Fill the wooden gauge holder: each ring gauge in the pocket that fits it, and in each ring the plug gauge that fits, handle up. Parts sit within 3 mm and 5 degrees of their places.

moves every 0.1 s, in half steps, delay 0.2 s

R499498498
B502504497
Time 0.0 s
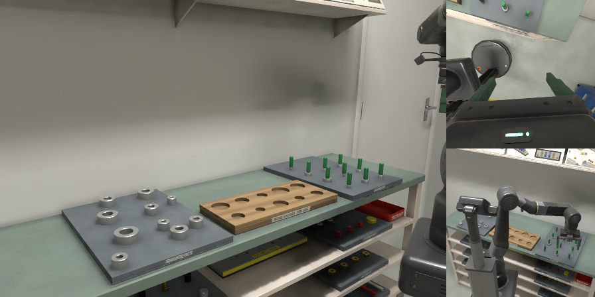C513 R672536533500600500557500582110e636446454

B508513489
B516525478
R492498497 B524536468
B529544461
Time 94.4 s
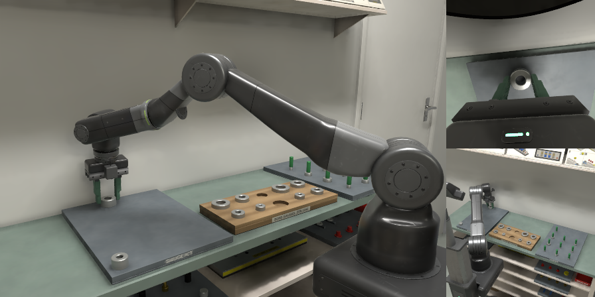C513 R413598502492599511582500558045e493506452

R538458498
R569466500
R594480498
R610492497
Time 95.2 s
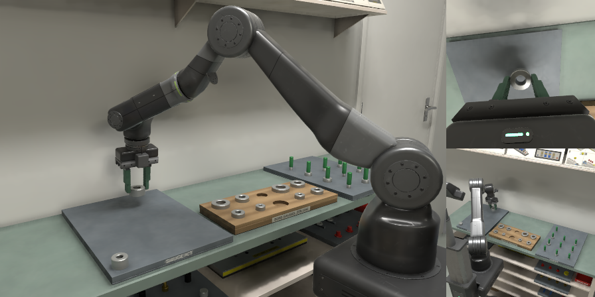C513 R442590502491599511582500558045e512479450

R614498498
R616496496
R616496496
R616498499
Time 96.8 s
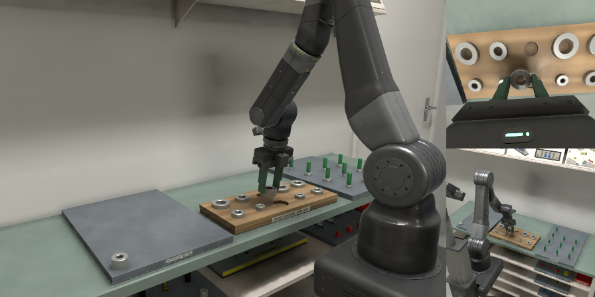C513 R536590500491599511582501558045e557452451

R511514498
R503508500
hold
hold
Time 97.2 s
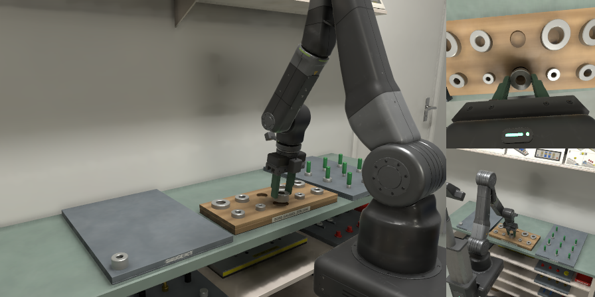C513 R541594500492599511582500558045e557453454

hold
hold
hold
R500498497
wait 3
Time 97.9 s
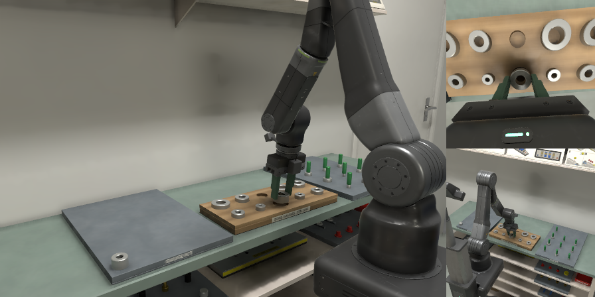C513 R541594500492599511582500558045e556453454

R500498500
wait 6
R501500498
R501506498
R501508498
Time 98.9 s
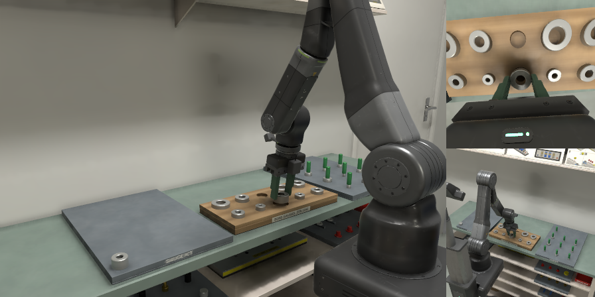C513 R541595500492599511582500558045e556453454

R501508498
R501510498
R500510497
R500508497
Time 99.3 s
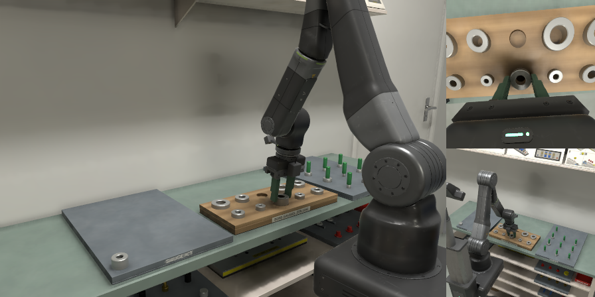C513 R541597500492599511582500558045e555454457

R501508498
R501506498
R501502498
R501502498
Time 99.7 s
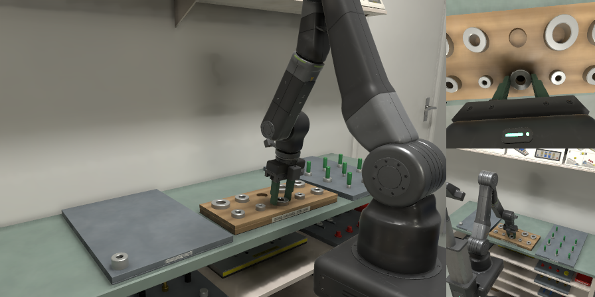C513 R541599500492599511582500558045e553456458

hold
hold
R501498498
hold
hold
hold
R500500500500500500510
R500500500500500500509
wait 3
R501498498
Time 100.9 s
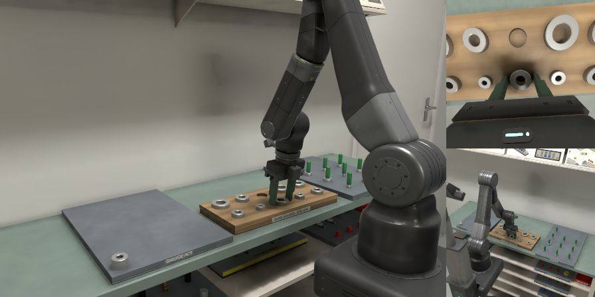C513 R540599500492599511582500558054e553456458

R501494498
R502486497
R499476494
R491460489
R475456477500500500494
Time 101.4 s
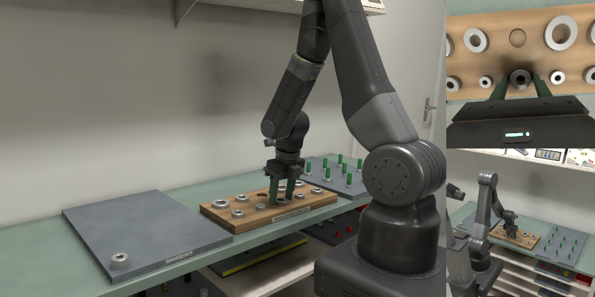C513 R540596500492599511582500558054e555454456

R450466457
R432480440
R419492431
R416498425
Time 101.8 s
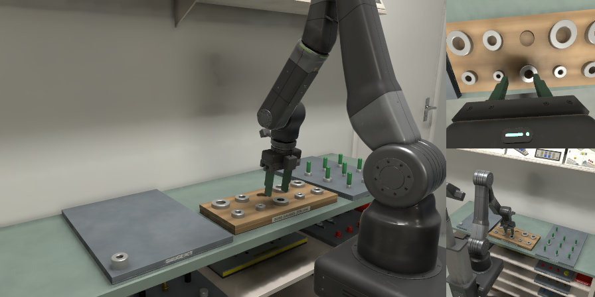C513 R533589493492599511582500558054e556450445

R416500425
R416500425
R414500424
R413500426
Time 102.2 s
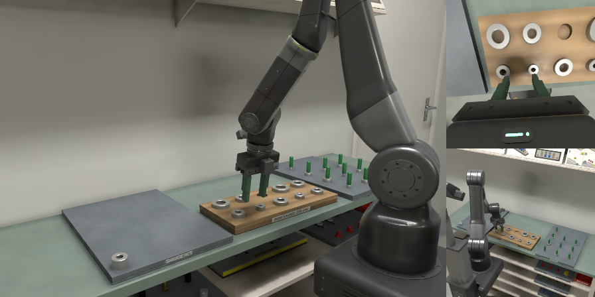C513 R515589478493599512582499558048e549451436

R414500427
R414502427
R416500425
R416500425
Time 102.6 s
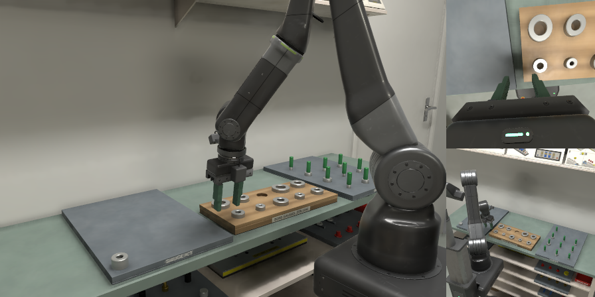C513 R496589462493599512582499558048e541453428

R414500427
R414500427
R414500427
R416500425
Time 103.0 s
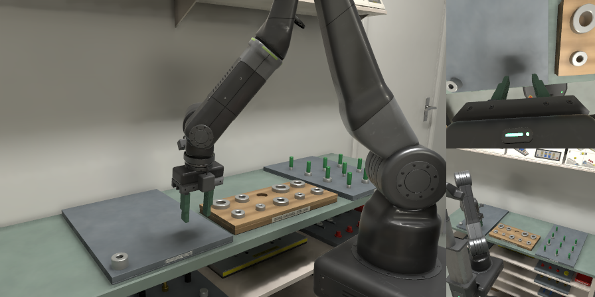C513 R478589447492599512582499558048e532457420

R416500428
R421498432
R428500439
R439502447
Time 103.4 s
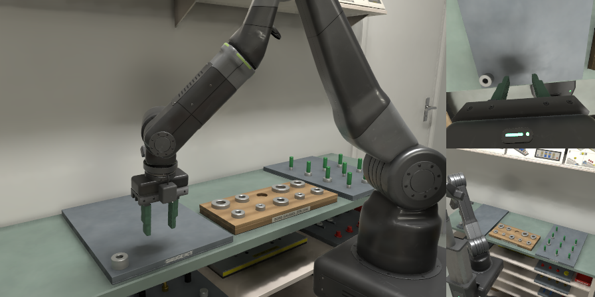C513 R459589431492599512582499558048e523463412

R453508459
R468514472
R483516486
R495510494
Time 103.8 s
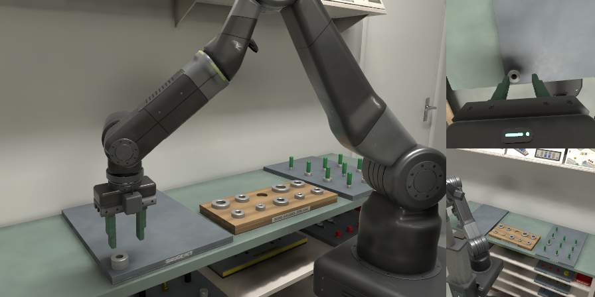C513 R447590421492599512582500558048e517468408

R501504498
hold
hold
hold
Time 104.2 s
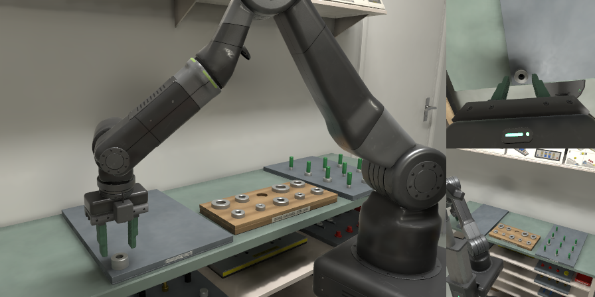C513 R445593419492599511582500558048e516469407

hold
hold
R503498502
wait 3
R502504501
R503510502
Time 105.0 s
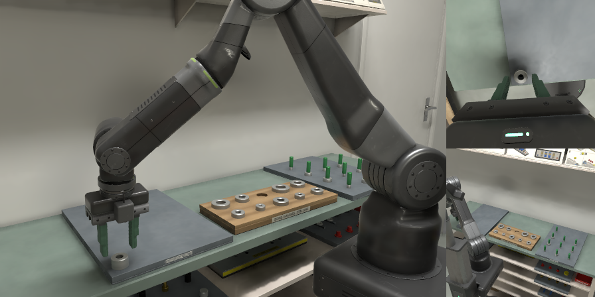C513 R445593419492599511582500558048e516469407

R504518501
R503522500
R503520500
R502512501
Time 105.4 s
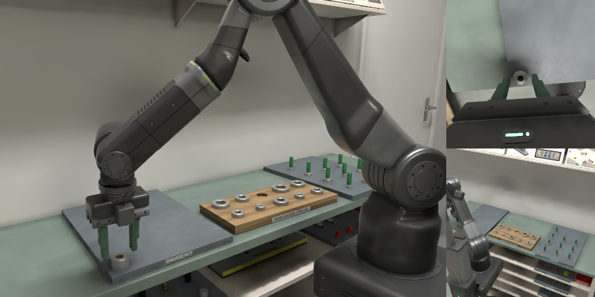C513 R446596420492599511582500558048e514471407

R502504501
hold
R503498500500500500472
hold
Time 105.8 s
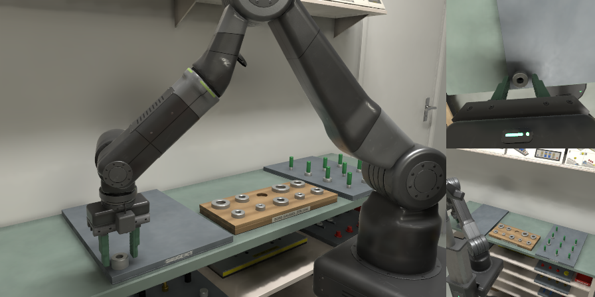C513 R446598420492599511582500558048e513472407

hold
hold
hold
hold
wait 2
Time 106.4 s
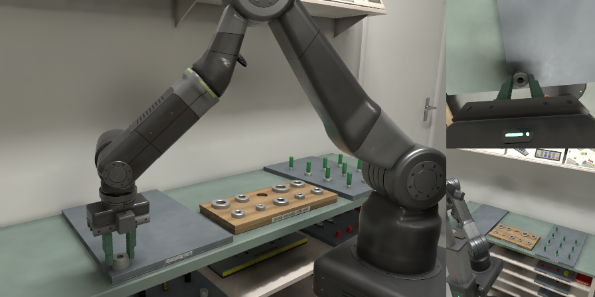C513 R446598419492599511582500558033e513472407

R502488501
R503476502
R510462510
R519454521
R537460541
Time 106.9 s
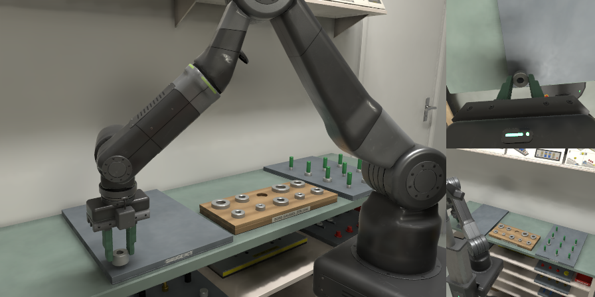C513 R446594420492599511582500558033e515470407

R555474561
R566488576
R570494581
R571498583
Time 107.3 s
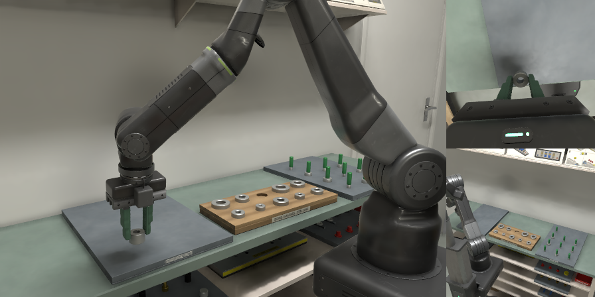C513 R456588432492599511582500558033e523463414

R573498581
R573498581
R571498583
R571498583
